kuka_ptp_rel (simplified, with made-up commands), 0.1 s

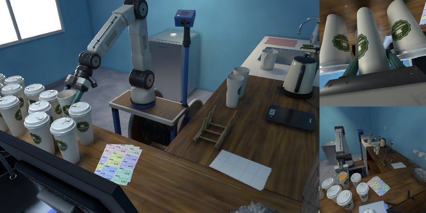R joints 1 -3 123 0 10 0, 815 -35 169, 76 -1 -65, 1 100 0, 74. Camera 1416 825 689, -74 -45 -50, -51 86 -2

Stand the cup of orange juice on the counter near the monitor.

PTP_REL {A1 0.00, A2 -0.75, A3 -1.14, A4 0.04, A5 1.86, A6 -0.04}
GRIP(71.5)
